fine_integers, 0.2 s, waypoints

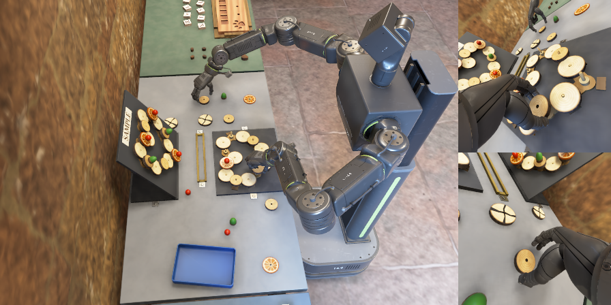R 611 -372 30, 0 0 -100, 86 50 0, 59, tips 13 3 104, 20 74 105, 5 75 105, -8 34 56, -18 32 50. L 422 45 55, 0 0 -100, -77 64 0, 41, tips 13 -11 105, 20 -64 106, 6 -65 106, -8 -36 47, -18 -35 43. Base. Camera 598 868 1259, -5 -60 -80, -100 7 1
61086,-37160,3022,15634,27203,33,5860,1266,332,10444,2018,7438,10525,510,7466,10525,-820,3360,5563,-1764,3248,4986,42165,4473,5506,-13358,28428,-12,4101,1292,-1087,10476,2029,-6434,10561,554,-6462,10554,-841,-3583,4722,-1838,-3532,4303,0,0,0

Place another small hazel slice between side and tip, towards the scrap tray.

61106,-37016,3110,15634,27203,37,5863,1272,318,10444,2016,7457,10524,504,7455,10523,-823,3367,5565,-1741,3240,4987,42063,4631,5426,-13355,28426,-13,2556,1377,-2294,10364,1966,-5841,10455,456,-5749,10398,-855,-3585,4681,-1793,-3497,4291,5,1,1
